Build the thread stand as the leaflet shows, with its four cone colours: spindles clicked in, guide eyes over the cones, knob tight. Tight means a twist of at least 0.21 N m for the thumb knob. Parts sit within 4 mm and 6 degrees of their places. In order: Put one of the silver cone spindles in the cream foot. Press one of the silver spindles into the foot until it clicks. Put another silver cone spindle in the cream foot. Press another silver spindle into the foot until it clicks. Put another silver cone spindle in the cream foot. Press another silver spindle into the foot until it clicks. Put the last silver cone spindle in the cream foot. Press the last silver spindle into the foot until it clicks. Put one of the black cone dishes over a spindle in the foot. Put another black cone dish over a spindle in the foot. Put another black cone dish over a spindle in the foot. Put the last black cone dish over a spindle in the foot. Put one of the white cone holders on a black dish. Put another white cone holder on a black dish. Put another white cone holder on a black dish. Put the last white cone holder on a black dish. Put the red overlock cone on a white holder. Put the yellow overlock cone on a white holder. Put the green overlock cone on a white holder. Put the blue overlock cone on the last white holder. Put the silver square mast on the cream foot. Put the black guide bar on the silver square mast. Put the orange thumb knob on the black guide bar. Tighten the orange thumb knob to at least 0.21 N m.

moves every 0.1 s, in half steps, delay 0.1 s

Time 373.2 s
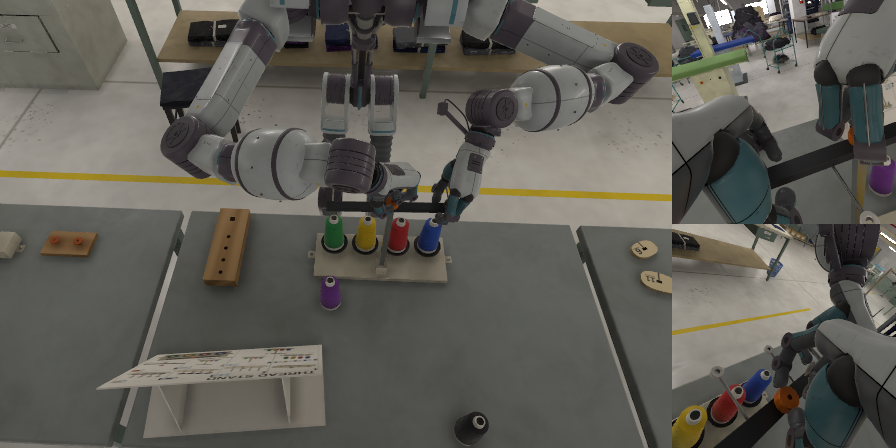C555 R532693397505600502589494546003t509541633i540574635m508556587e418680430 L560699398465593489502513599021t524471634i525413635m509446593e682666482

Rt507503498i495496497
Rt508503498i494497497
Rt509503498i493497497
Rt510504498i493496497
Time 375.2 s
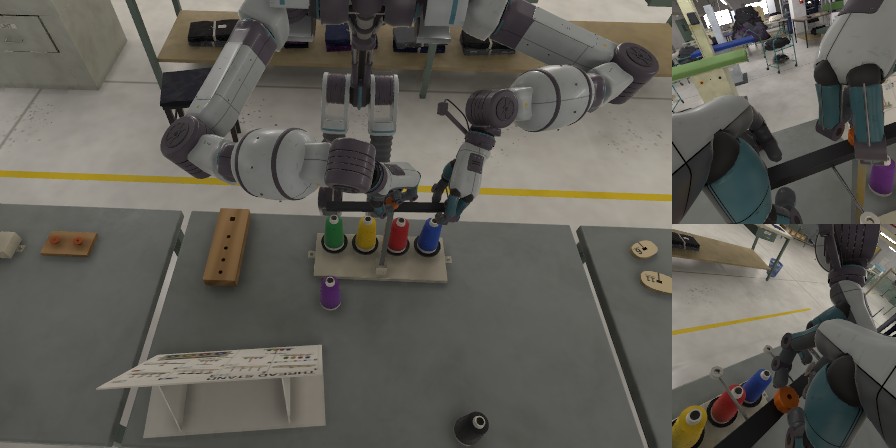C555 R532693397505600502589494546003t510541633i540574635m508556587e418680430 L560699398465593489502513599021t524471634i525413635m509446593e682666482

Rt508503498i495497497
Rt509503498i494497497
Rt510503497i493497497
Rt510504498i493496498
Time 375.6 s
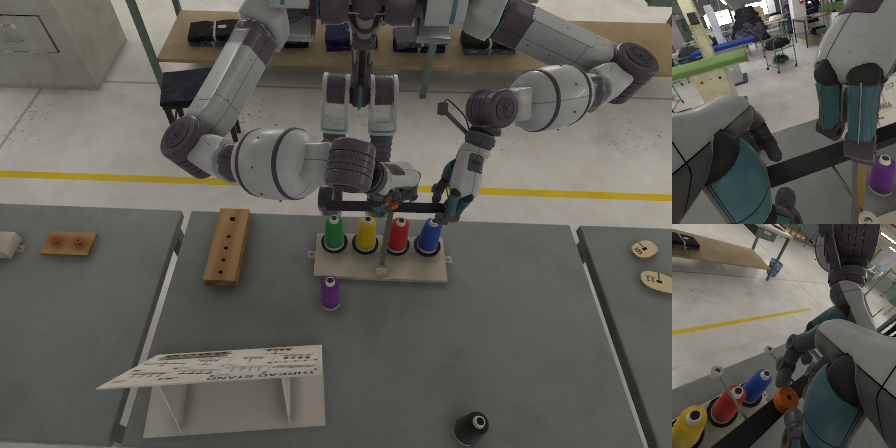C555 R532693397505600502588494546008t515538633i535577635m508556587e418680430 L560699398465593489502513599021t524471634i525413635m509446593e682666482

Rt509505497i494495497
Rt508505497i496494497
Rt504498500i497500500
Rt502497500i499502500
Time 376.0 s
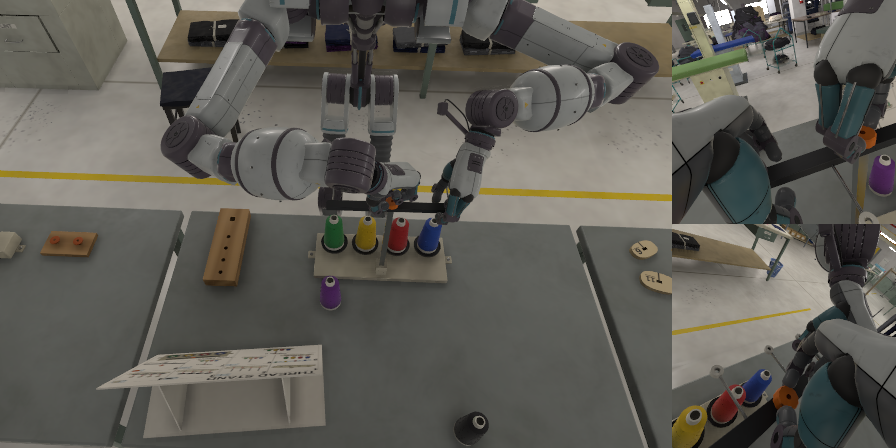C555 R532693397505600502588494546012t523536633i527581636m508556587e418680430 L560699398465593489502513599021t524471634i525413635m509446593e682666482

Rt501497500i500504500
Rt498498499i503503499
Rt492500500i508500500
Rt486502500i512496500
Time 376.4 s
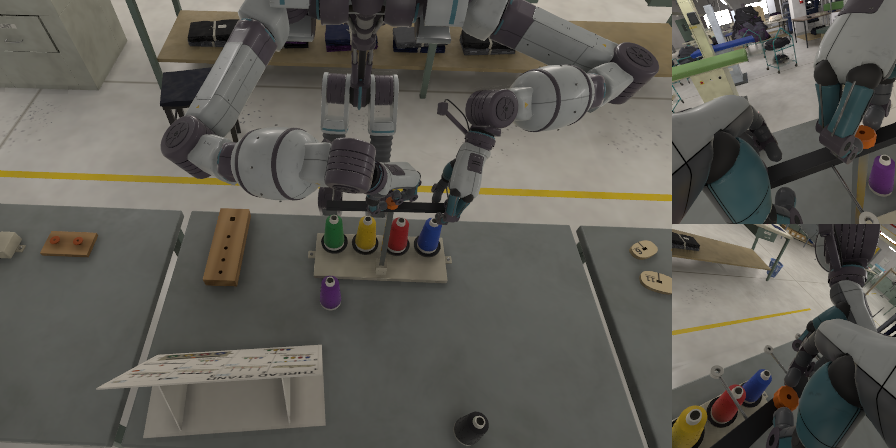C555 R532693397505600502589494546017t523533633i528584635m508556587e418680430 L560699398465593489502513599021t524471634i525413635m509446593e682666482

Rt485505500i513493500
Rt491505500
Rt498507500i501493499
Rt504508499i496492498
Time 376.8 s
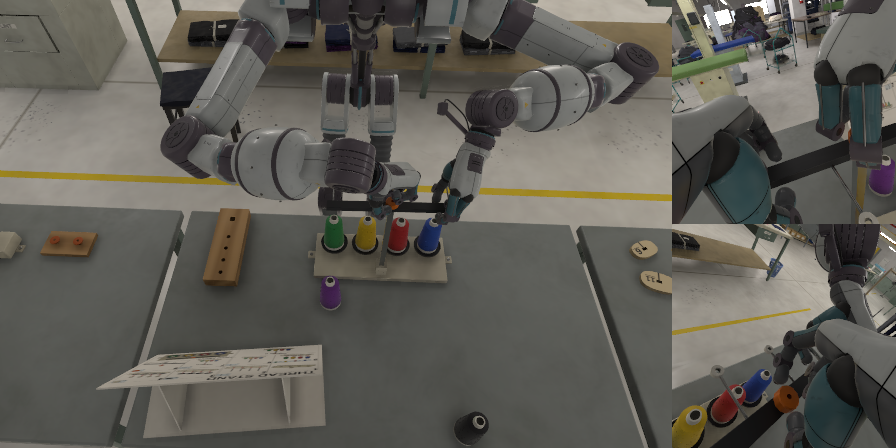C555 R532693397505600502588494546009t507537633i543577635m508556587e418680430 L560699398465593489502513599021t524471634i525413635m509446593e682666482

Rt506509498i495491497
Rt506505499i496495498
Rt506504499i495496498
Rt507503498
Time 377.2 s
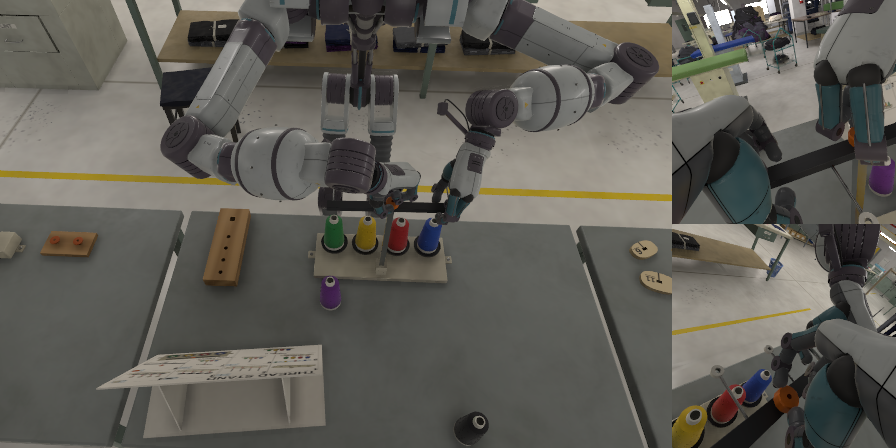C555 R532693398505600502589494546004t510541633i540574635m508556587e418680430 L560699398465593489502513599021t524471634i525413635m509446593e682666482

Rt509503498i494496497
Rt510503497i494496497
Rt510504497i493496497
Rt509505497i493495497
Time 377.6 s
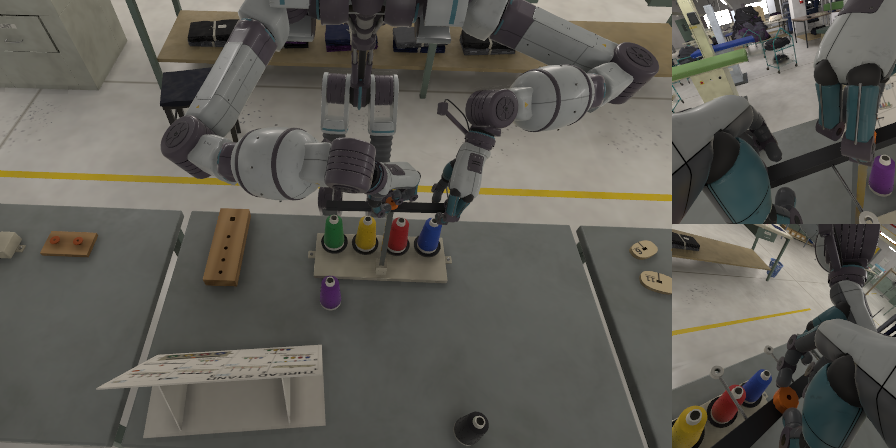C555 R532693397505600502588494546009t517537633i534578636m508556587e418680430 L560699398465593489502513599021t524471634i525413635m509446593e682666482

Rt508505498i494494497
hold
Rt502498499i498501499
Rt501497499i500505499
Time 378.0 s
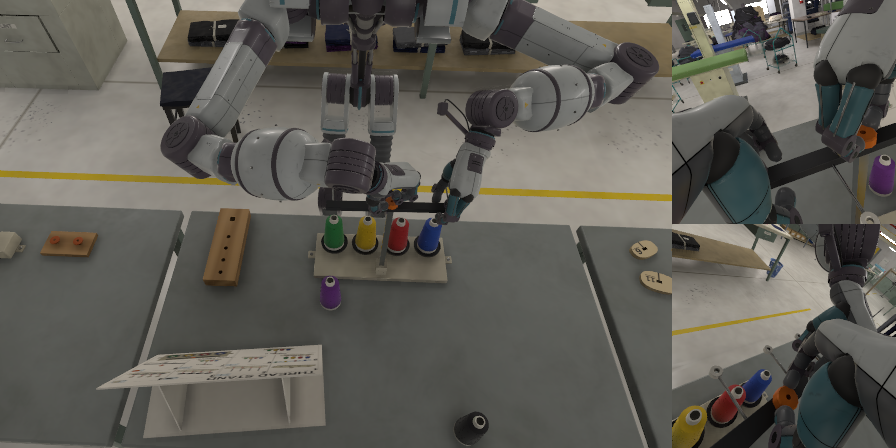C555 R532693397505600502588494546012t524535634i526579636m508556587e418680430 L560699398465593489502513599021t524471634i525413635m509446593e682666482

Rt499497499
Rt495499500i506502500
Rt488501500i511498500
Rt485504500i514494500
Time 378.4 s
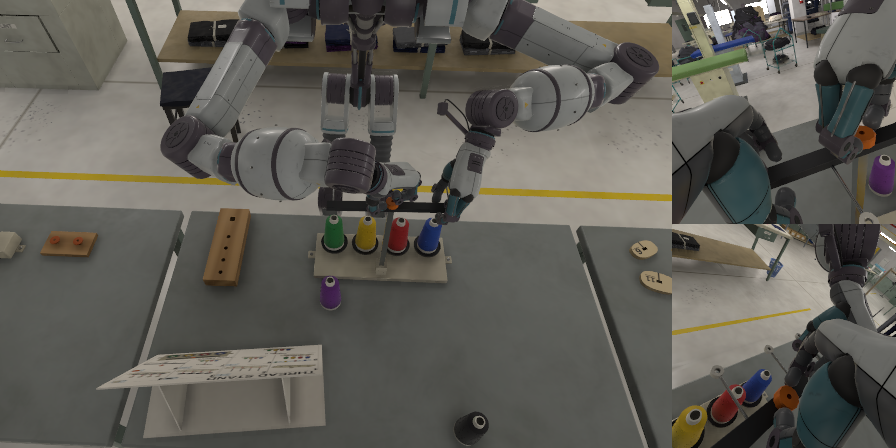C555 R532693397505600502589494546017t521533633i530584635m508556587e418680430 L560699398465593489502513599021t524471634i525413635m509446593e682666482

Rt488505500i510493500
Rt495506500i504493500
Rt502508500i498493499
Rt506509499i495492498
